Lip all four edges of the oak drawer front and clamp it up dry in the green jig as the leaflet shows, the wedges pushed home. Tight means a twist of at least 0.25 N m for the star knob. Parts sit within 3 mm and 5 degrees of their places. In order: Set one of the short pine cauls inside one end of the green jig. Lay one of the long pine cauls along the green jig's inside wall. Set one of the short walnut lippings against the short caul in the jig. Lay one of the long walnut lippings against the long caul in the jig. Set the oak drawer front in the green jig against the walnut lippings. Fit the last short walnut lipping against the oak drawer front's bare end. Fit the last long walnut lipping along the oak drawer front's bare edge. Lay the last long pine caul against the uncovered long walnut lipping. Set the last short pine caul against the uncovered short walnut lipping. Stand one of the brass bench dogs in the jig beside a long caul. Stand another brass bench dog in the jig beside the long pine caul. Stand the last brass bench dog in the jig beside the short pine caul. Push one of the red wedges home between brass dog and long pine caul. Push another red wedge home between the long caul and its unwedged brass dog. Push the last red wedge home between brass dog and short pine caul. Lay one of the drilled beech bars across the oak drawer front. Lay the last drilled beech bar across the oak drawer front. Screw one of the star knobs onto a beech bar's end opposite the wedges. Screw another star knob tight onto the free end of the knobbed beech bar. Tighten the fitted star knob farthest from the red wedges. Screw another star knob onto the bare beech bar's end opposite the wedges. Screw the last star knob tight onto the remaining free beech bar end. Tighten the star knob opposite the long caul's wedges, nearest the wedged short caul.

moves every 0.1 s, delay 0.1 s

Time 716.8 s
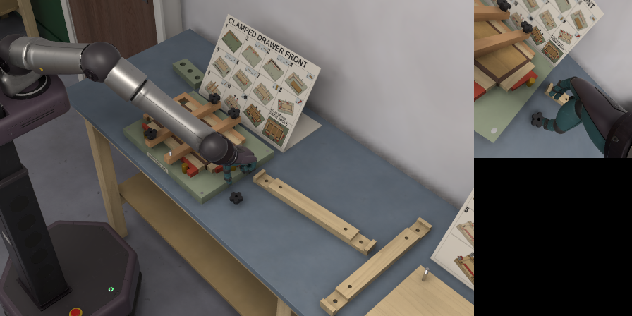C545 R498837565500600500564500577052t515513624i524580625m507580625r490540566l478539560e414734567

R498520490
R498509496499498500500
hold
hold
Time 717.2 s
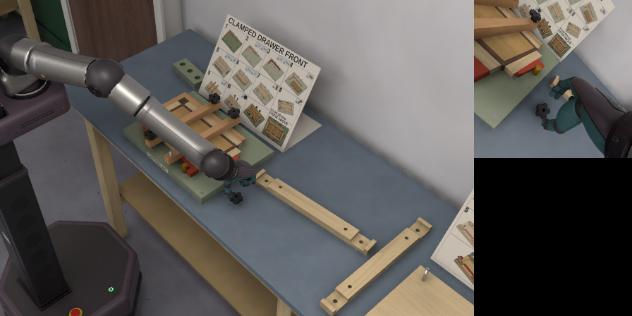C545 R498844561500600500560500580052t515513624i524580625m507580625r490540566l478539560e416744564

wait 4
R499498501
hold
hold
hold
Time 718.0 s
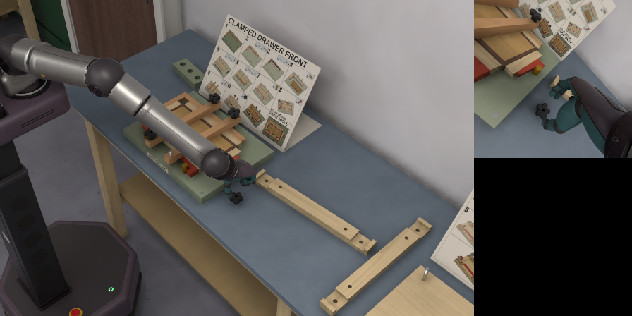C545 R498844561500600500560500580052t515513624i524580625m507580625r490540566l478539560e416744564

R499506500501499500500t500505500i500495500m500495500
R499512499501498500500
R498519499t500505500i500495500m500495500
R499520499t500504500i500495500m500495500
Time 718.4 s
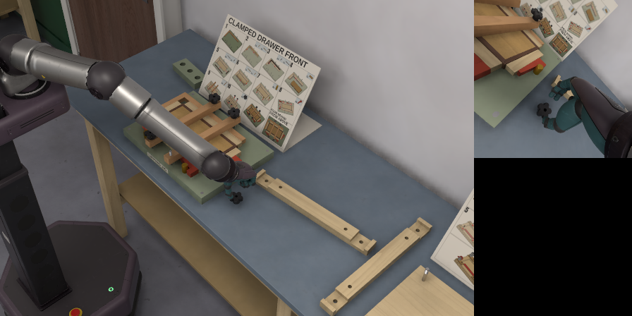C545 R498847561500600500559500581044t515517624i524576625m507576625r490540566l478539560e416746564

R499518500t500504500i500495500m500495500
R499514501t500504500i500495500m500495500
R499508501t500504500i500495500m500495500
Rt500504500i500495500m500495500
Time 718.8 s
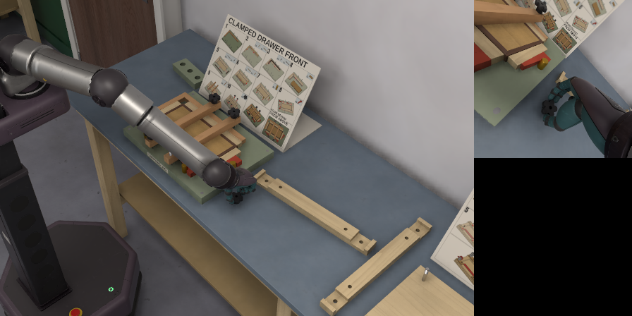C545 R498853561500600501558500581033t515522625i524570625m507570625r490540566l478539560e417752564

Rt500501500i500499500m500499500
R498500500t500507498i500498499m500498499r500500499l500500499
Rt501513497i499496499m500496498r500500497l501500497
Rt501515497i499494499m499494498
Rr500500497l501501497
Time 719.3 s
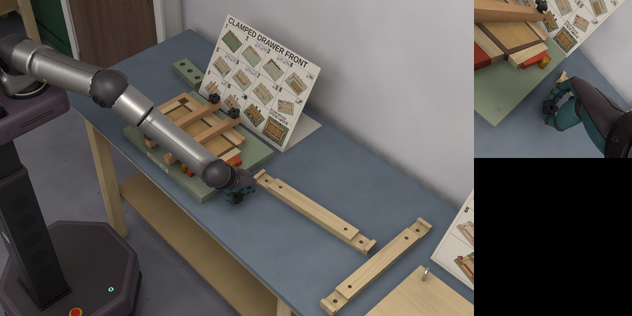C545 R498853561500600500558500581030t515523624i524568625m507569625r490540565l479539559e417753564

Rt501514497i499492498m500492498r500500497l501500497
Rr500500497l500500498
R499497500r500500497l500500498
R499487500
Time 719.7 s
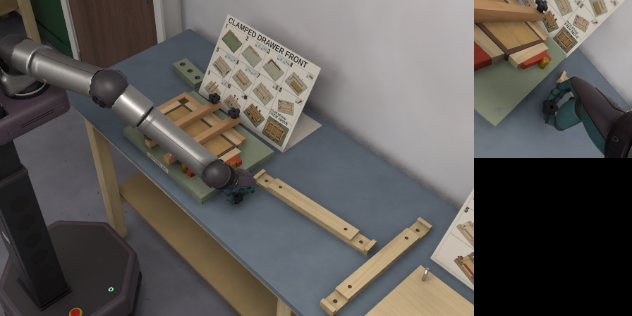C545 R498853561500600501558500581029t515524624i524567625m506568625r490540561l479539555e417753564

R498474501500499500500r500501497l500501498
R493460504500497500500
R485454509500495500500
R474456516500491500500r500501498l500501498
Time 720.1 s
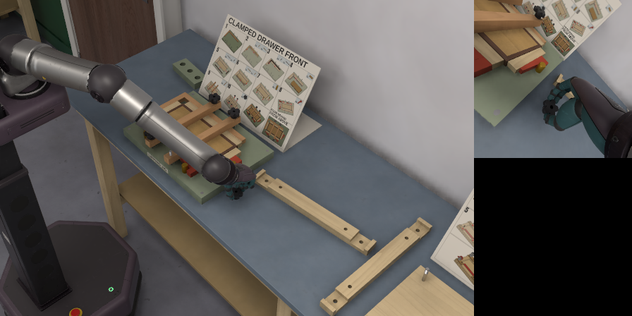C545 R498847561500600500557500582029t515524624i524567625m506568625r490541558l479540553e416747564

R463463523500487500500
R453474528500483500500
R448481532500481500500r499502499
R446486534500481500500
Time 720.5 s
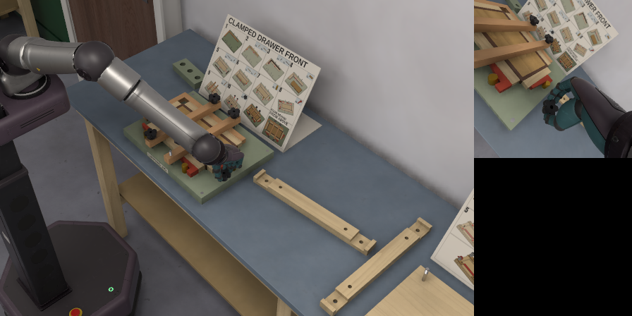C545 R487833568500600500546500589029t515524624i524567625m506568625r490541556l478541551e410729564

R445487534500480501500
R445488534500480501500
R445488534501480501500
R445490534501480500500
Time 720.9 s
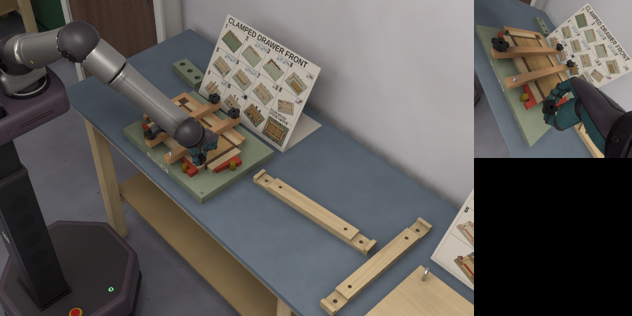C545 R468829580500600500524500597029t515524624i524567625m506568625r490543556l478541551e403716565

R448493533501481500500
R458501526500485500500
R471509518500490501500
R484510510
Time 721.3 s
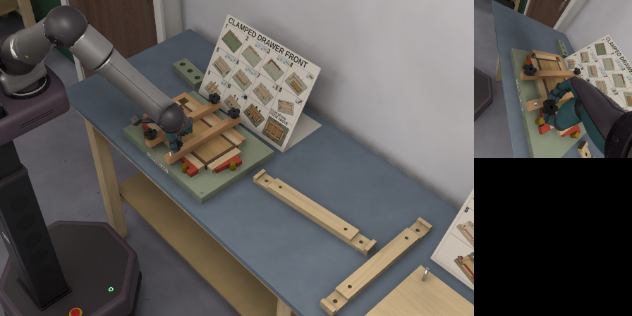C545 R451826591501600500502500600029t515524624i524567625m506568625r490543556l478541551e397708567

R493506505
R498502501500499500500
hold
hold
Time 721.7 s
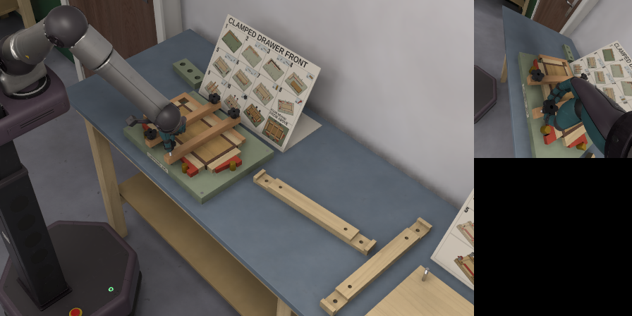C545 R447829593500600500497500600029t515524624i524567625m506568625r490543556l478541551e398708567

hold
hold
hold
R499500501
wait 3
R498500500
R498501499501500498500
R498503499501500497500
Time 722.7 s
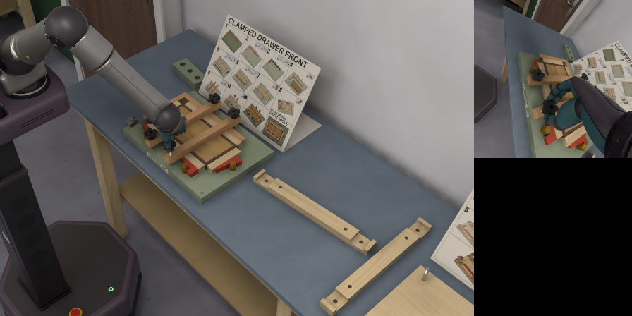C545 R447830593500600500497500600029t515524624i524567625m506568625r490543556l478541551e398708567

R498504500501500497500
R498505500
R499506500
R499506500
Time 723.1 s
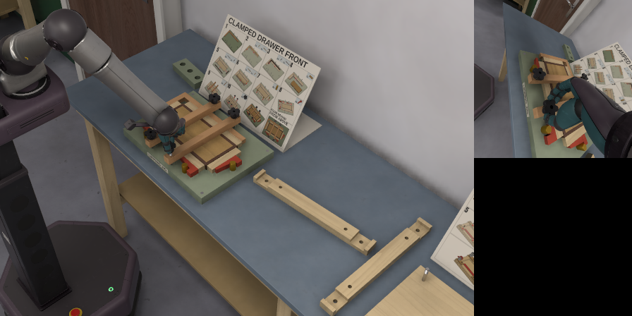C545 R447831593503600501497499600029t515524624i524567625m506568625r490543556l478541551e397709565

R499506500
R498505501
Re503502501
hold
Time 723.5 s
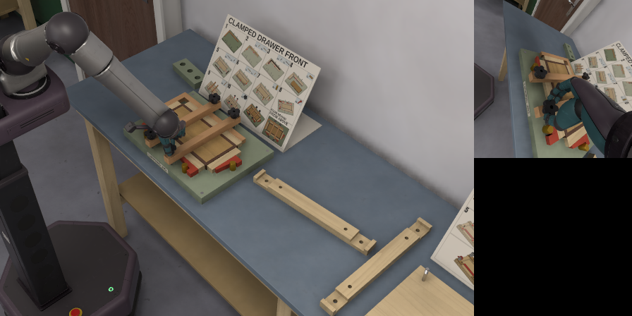C545 R447833593503600501497499600029t515524624i524567625m506568626r490543556l478541551e398711564

R498500500
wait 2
R498501504500500501500t501507499i499497500m500496499
R498502507500500502500t500499500i500499500m500499500
R499503510499500502500t500498500i500502500m500502500
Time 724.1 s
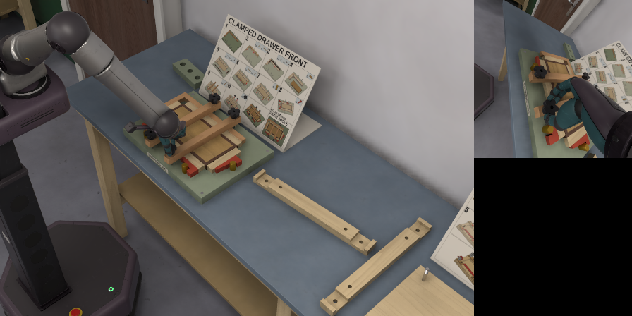C545 R447834593503600501497499600029t515524624i524567625m506568626r490543556l478541551e399711565

R498504511499500502500t500497500i500505500m500505500
R491502513t501493500i500512500m500512500r500499502l500499501
R485501515500500501500t501492500i500513500m500512500r501497503l501497503
R483500519r500498506l501498505
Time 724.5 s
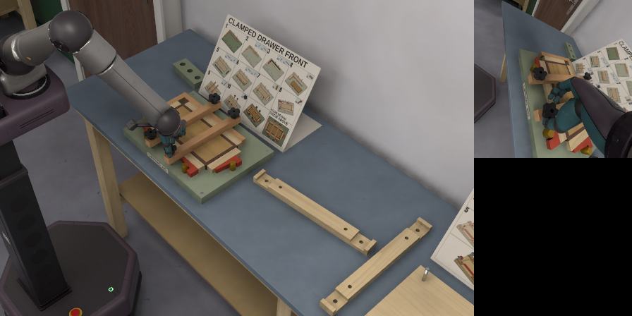C545 R447834595501600500498500600045t513513625i524572625m506574626r490543556l478541551e400711566

R487500523t504500500r500499504
R496500525
R506500525t502507500r500500502l500500502
R517499519t499509500
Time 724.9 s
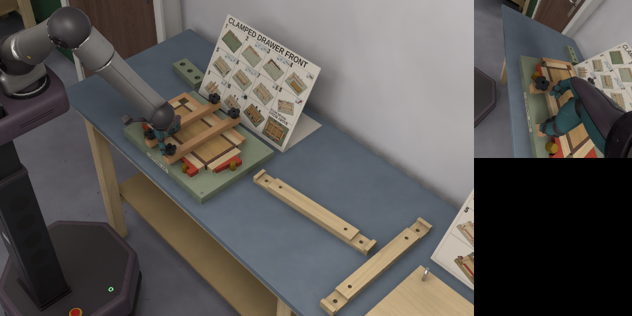C545 R442835602500600500498500600064t517503624i524581625m506582626r490540561l479539556e400709568

R525499511t496510500r500500502l500500502
R526499497t492508499r500500502
R522500485t490502499r500500502l501500502
R513501476t490497500r500500502
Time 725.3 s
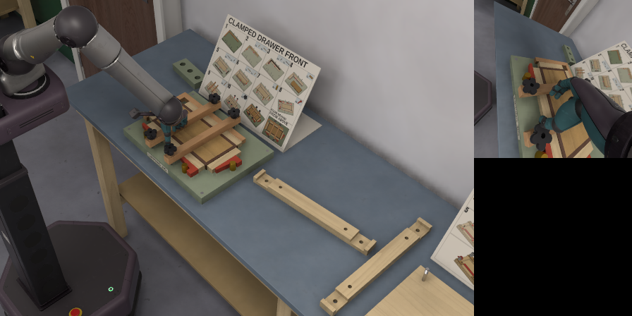C545 R448835607500600500498500600050t522517624i524582625m506582626r490540564l478539558e403711570

R503501472t493492501
R491501475t496489501
R480500481t501488501e491495493
R474500492t504490501e490492496
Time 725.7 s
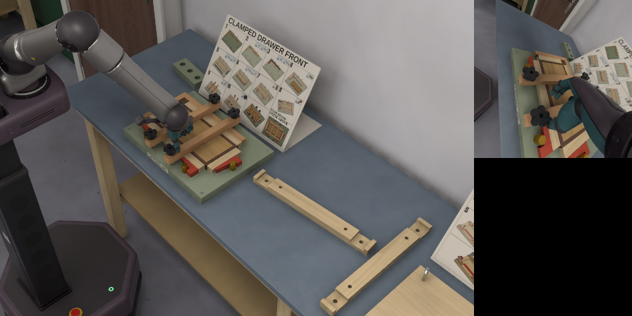C545 R451835599500600500497500600050t508517624i524582625m506582626r490540566l479539559e403713568

R473499503t507494500e490491499
R479500514t508497500
R486499522t508501500
R498499525t506505501
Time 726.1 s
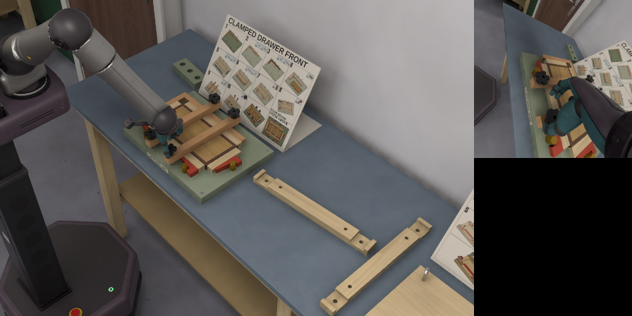C545 R443835598500600500497500600063t511504624i524582625m506582626r490540566l479539559e400710567

R508499525t503507501
R518500518t501508501
R524500509t497509500
R526500496t493508500
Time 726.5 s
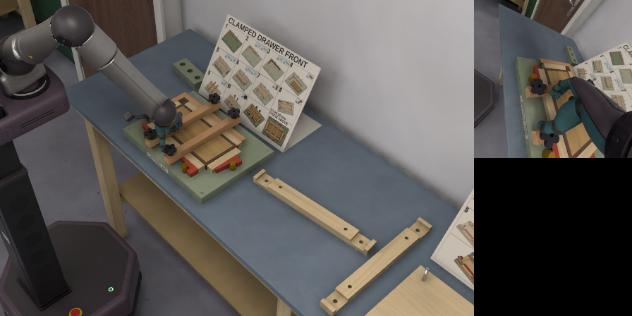C545 R444835606500600500498500600061t523506625i524582625m506582626r490540566l479539559e402710570

R523500485
R514501476t489497500
R503501472t490491500
R491501474t493487500
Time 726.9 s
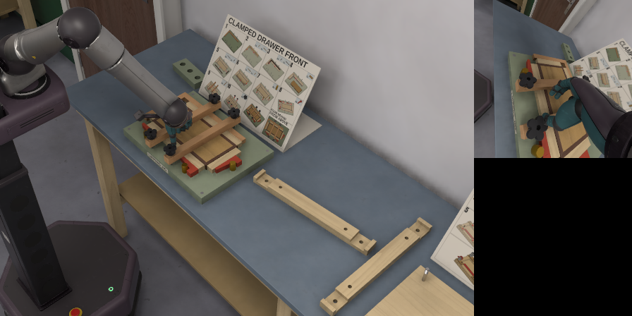C545 R451835604500600500498500600044t517523624i524582625m506582626r490540566l479539559e404712571

R481501480t499485500
R475500491t505487500
R474500502t508491500
R479499514t509496501
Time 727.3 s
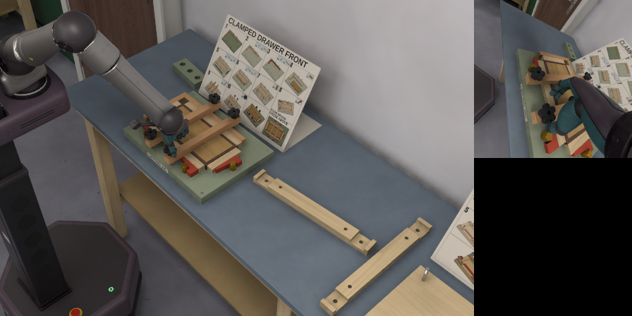C545 R447835597500600500497500600058t507509623i524582625m506582626r490540566l479539559e401712567

R486499522t508500501
R498500525t506504501
R508500524t504507501
R518500518t501510501
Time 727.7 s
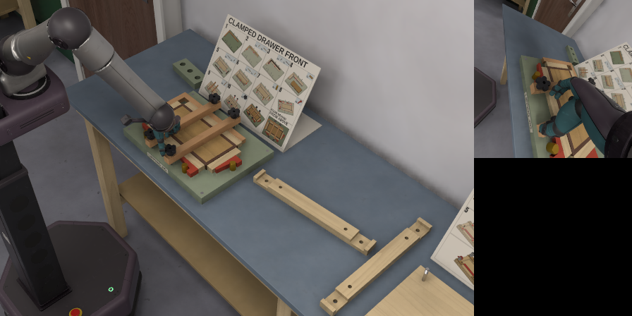C545 R442835602500600500497500600066t517501624i524582625m506582626r490540566l479539559e400710568

R524500509t497511500
R526500497t493510500
R524500486
R515500476t489498500
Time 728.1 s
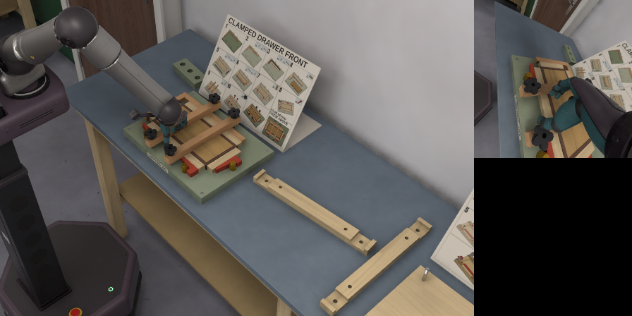C545 R448835607499600500498500600051t525516624i524582625m506582626r490540566l479539559e403712570

R504501471t489491500
R491501473t492487500
R481501480t498484501
R474501491t504486501e491492496
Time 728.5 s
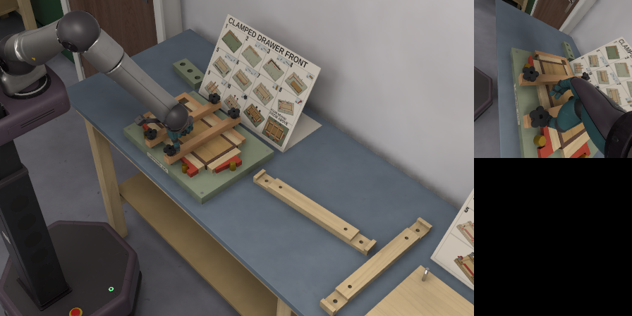C545 R451835599500600500497500600047t507520623i524582625m506582626r490540566l479539559e403713568

R474500503t507491501e492491499
R479500514t509496500
R487500521t509500500
R497500524t508504501
